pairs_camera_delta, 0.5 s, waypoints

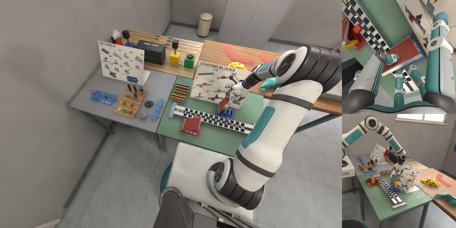R 411 -106 894, -25 44 86, 92 37 8, 10, tips 0 -13 145, 99 -32 141, 7 11 145, -7 10 145, -100 -33 140. Base. Camera 926, 0 -46 -89

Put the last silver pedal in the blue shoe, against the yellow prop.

position x=+9 y=+5 z=+4 rotation rx=+0.0 ry=+0.1 rz=+0.0 grip=-10 thumb thumb_x=+0 thumb_y=+25 thumb_z=-19 index index_x=+1 index_y=+0 index_z=+0 middle middle_x=-4 middle_y=-18 middle_z=-11 ring ring_x=+5 ring_y=-20 ring_z=-12 little little_x=-1 little_y=+0 little_z=+0 | base forward=+0 left=+0 turn_left=+0.0
